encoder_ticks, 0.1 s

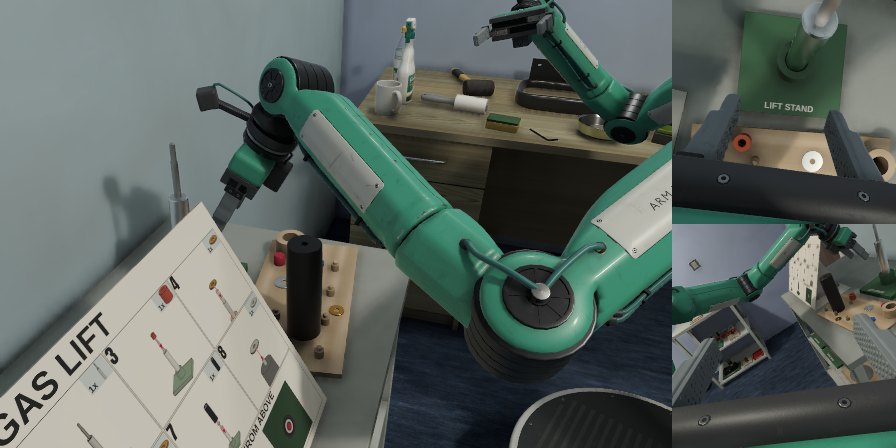R joints 41 28 -24 109 -63 70 -26, 518 -52 348, -17 98 -7, 94 14 -31, 110. L joints 33 62 -17 96 -132 88 40, 628 579 172, 43 23 -87, 48 -88 0, 70. Torso joints 607. Camera 99 1016 549, 53 -69 -50, -78 -62 4
2520,2368,1780,3288,1334,2850,1753,110,2426,2751,1853,3144,545,3053,2503,70,607

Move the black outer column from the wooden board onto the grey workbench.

2519,2368,1779,3288,1333,2850,1753,110,2326,2814,1923,3252,587,3085,2597,70,607
